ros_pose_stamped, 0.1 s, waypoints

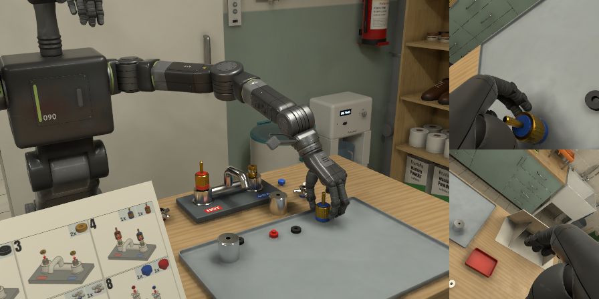R 436 39 1341, 0 0 -100, 100 0 0, 96, tips 15 -12 123, 21 106 124, 4 106 125, -13 107 122, -28 104 102. L 679 476 882, -1 0 -100, -97 -23 1, 44, tips 15 -17 124, 24 -77 126, 6 -77 125, -10 -40 62, -21 -39 56. Camera 1453 -177 1402, -84 43 -34, 46 88 -4
right_pose: {position: {x: 0.4356, y: 0.0390, z: 1.3406}, orientation: {x: 0.707, y: 0.707, z: -0.001, w: 0.002}}
right_gripper: {position: 0.0960}
right_thumb: {thumb_x: 0.0149, thumb_y: -0.0120, thumb_z: 0.1231}
right_index: {index_x: 0.0211, index_y: 0.1056, index_z: 0.1242}
right_middle: {middle_x: 0.0039, middle_y: 0.1062, middle_z: 0.1253}
right_ring: {ring_x: -0.0125, ring_y: 0.1067, ring_z: 0.1216}
right_little: {little_x: -0.0282, little_y: 0.1044, little_z: 0.1022}
left_pose: {position: {x: 0.6791, y: 0.4763, z: 0.8818}, orientation: {x: 0.785, y: -0.620, z: -0.004, w: 0.001}}
left_gripper: {position: 0.0445}
left_thumb: {thumb_x: 0.0150, thumb_y: -0.0171, thumb_z: 0.1242}
left_index: {index_x: 0.0242, index_y: -0.0766, index_z: 0.1256}
left_middle: {middle_x: 0.0065, middle_y: -0.0766, middle_z: 0.1254}
left_ring: {ring_x: -0.0097, ring_y: -0.0405, ring_z: 0.0623}
left_little: {little_x: -0.0212, little_y: -0.0390, little_z: 0.0562}

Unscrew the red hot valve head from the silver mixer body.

right_pose: {position: {x: 0.4355, y: 0.0389, z: 1.3406}, orientation: {x: 0.711, y: 0.704, z: -0.001, w: 0.002}}
left_pose: {position: {x: 0.6785, y: 0.4765, z: 0.8820}, orientation: {x: 0.783, y: -0.623, z: -0.004, w: 0.001}}
left_gripper: {position: 0.0453}
left_thumb: {thumb_x: 0.0151, thumb_y: -0.0170, thumb_z: 0.1242}
left_index: {index_x: 0.0241, index_y: -0.0764, index_z: 0.1256}
left_middle: {middle_x: 0.0066, middle_y: -0.0767, middle_z: 0.1254}
left_ring: {ring_x: -0.0098, ring_y: -0.0406, ring_z: 0.0638}
left_little: {little_x: -0.0212, little_y: -0.0390, little_z: 0.0576}
